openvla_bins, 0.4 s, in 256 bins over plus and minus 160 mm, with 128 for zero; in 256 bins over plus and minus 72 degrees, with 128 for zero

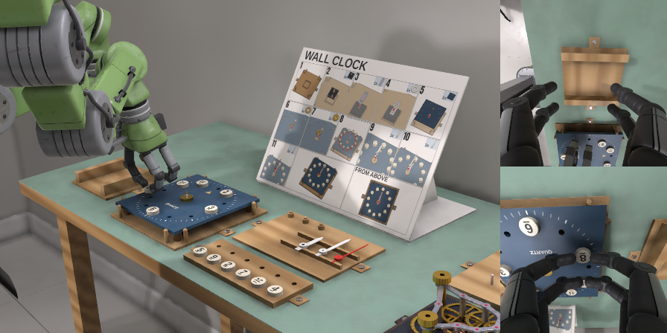R -183 37 1485, 21 87 46, -64 -23 73, 17, tips 19 -17 131, 18 16 132, -18 9 128, -18 -9 129. L -310 -52 1605, 6 94 35, 76 -27 59, 80, tips 18 48 147, 18 -48 147, -18 -48 146, -18 48 146. Base. Camera 588, -6 -93 -35

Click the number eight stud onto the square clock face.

128 129 128 128 128 128 6 128 130 127 128 125 127 128 125 126 128 131 126 128 128 128 128 128 128 162 128 128 128 128 128 128 128 128 128 128 128 128 128 128 128
